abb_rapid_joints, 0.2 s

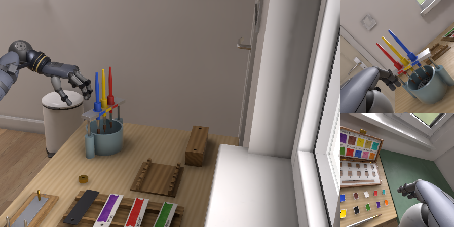R joints 103 9 -94 115 -114 93 -74, 437 61 1019, 0 0 -100, 100 0 0, 96, tips 15 -12 123, 21 106 124, 4 106 125, -13 107 122, -28 104 102. L joints -21 2 130 107 80 -94 -61, -71 598 887, 31 34 -89, -68 -57 -46, 53, tips 15 -13 124, 23 -81 125, 6 -81 125, -10 -41 66, -21 -39 60. Torso joints 672. Base. Camera 1062 119 1411, -73 54 -42, 58 82 4
T_ROB_R: MoveAbsJ [103.5,9.1,-93.8,114.6,-114.2,93.0,-74.3], vmax, fine, tool0;
T_ROB_R: g_MoveTo 96.0;
T_ROB_R: Set_thumb [14.9,-12.0,123.1];
T_ROB_R: Set_index [21.1,105.6,124.2];
T_ROB_R: Set_middle [3.9,106.3,125.3];
T_ROB_R: Set_ring [-12.5,106.7,121.6];
T_ROB_R: Set_little [-28.2,104.4,102.2];
T_ROB_L: MoveAbsJ [-21.1,2.1,129.6,106.8,79.8,-94.3,-60.9], vmax, fine, tool0;
T_ROB_L: g_MoveTo 53.1;
T_ROB_L: Set_thumb [15.2,-12.8,124.4];
T_ROB_L: Set_index [23.4,-81.2,125.1];
T_ROB_L: Set_middle [6.3,-80.7,125.0];
T_ROB_L: Set_ring [-9.9,-40.7,65.8];
T_ROB_L: Set_little [-21.2,-38.7,59.8];
Set_torso [672.1];
Set_base [0.0,0.0,0.0];

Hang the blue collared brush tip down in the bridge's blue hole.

T_ROB_L: MoveAbsJ [-25.2,3.6,132.3,104.1,82.6,-96.2,-60.1], vmax, fine, tool0;
T_ROB_L: g_MoveTo 60.1;
T_ROB_L: Set_thumb [15.3,-9.8,124.2];
T_ROB_L: Set_index [23.4,-83.4,125.0];
T_ROB_L: Set_middle [6.3,-84.8,124.9];
T_ROB_L: Set_ring [-10.0,-40.8,64.9];
T_ROB_L: Set_little [-20.8,-38.6,59.9];
Set_base [0.3,0.0,0.0];
